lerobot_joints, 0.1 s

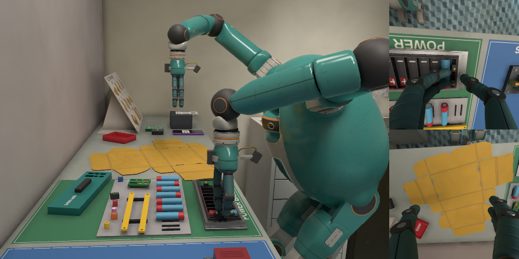R joints 154 64 -113 106 -55 76 151, 465 -130 210, 0 0 -100, 0 100 0, 126, tips 0 -75 146, 12 74 147, -12 74 147. L joints 103 109 -91 124 -89 74 128, 384 422 41, 0 10 -99, 0 99 10, 17, tips 0 20 146, 12 -15 145, -12 -15 145. Torso joints 392. Base. Camera 538 1155 386, -11 -97 -22, -99 10 3
{"right_j1.pos": 153.9, "right_j2.pos": 63.6, "right_j3.pos": -112.6, "right_j4.pos": 105.9, "right_j5.pos": -55.3, "right_j6.pos": 76.5, "right_j7.pos": 150.6, "right_grip.pos": 100, "right_thumb_x.pos": 0.0, "right_thumb_y.pos": -74.9, "right_thumb_z.pos": 145.6, "right_index_x.pos": 11.5, "right_index_y.pos": 73.6, "right_index_z.pos": 146.7, "right_middle_x.pos": -11.5, "right_middle_y.pos": 73.6, "right_middle_z.pos": 146.7, "left_j1.pos": 103.0, "left_j2.pos": 109.3, "left_j3.pos": -90.7, "left_j4.pos": 124.3, "left_j5.pos": -88.7, "left_j6.pos": 73.7, "left_j7.pos": 128.0, "left_grip.pos": 14, "left_thumb_x.pos": 0.0, "left_thumb_y.pos": 20.0, "left_thumb_z.pos": 145.5, "left_index_x.pos": 11.5, "left_index_y.pos": -14.5, "left_index_z.pos": 144.8, "left_middle_x.pos": -11.5, "left_middle_y.pos": -14.6, "left_middle_z.pos": 144.7, "t1.pos": 391.5, "forward.pos": 0.0, "left.pos": 0.0, "turn_left.pos": 0.0}

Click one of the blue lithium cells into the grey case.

{"right_j1.pos": 153.9, "right_j2.pos": 63.5, "right_j3.pos": -112.6, "right_j4.pos": 105.7, "right_j5.pos": -55.3, "right_j6.pos": 76.5, "right_j7.pos": 150.5, "right_grip.pos": 100, "right_thumb_x.pos": 0.0, "right_thumb_y.pos": -74.9, "right_thumb_z.pos": 145.6, "right_index_x.pos": 11.5, "right_index_y.pos": 73.6, "right_index_z.pos": 146.8, "right_middle_x.pos": -11.5, "right_middle_y.pos": 73.6, "right_middle_z.pos": 146.8, "left_j1.pos": 102.7, "left_j2.pos": 109.0, "left_j3.pos": -90.9, "left_j4.pos": 124.2, "left_j5.pos": -89.0, "left_j6.pos": 73.3, "left_j7.pos": 128.1, "left_grip.pos": 20, "left_thumb_x.pos": 0.0, "left_thumb_y.pos": 20.1, "left_thumb_z.pos": 145.5, "left_index_x.pos": 11.5, "left_index_y.pos": -23.6, "left_index_z.pos": 147.9, "left_middle_x.pos": -11.5, "left_middle_y.pos": -23.2, "left_middle_z.pos": 147.8, "t1.pos": 391.2, "forward.pos": 0.1, "left.pos": 0.1, "turn_left.pos": 0.0}
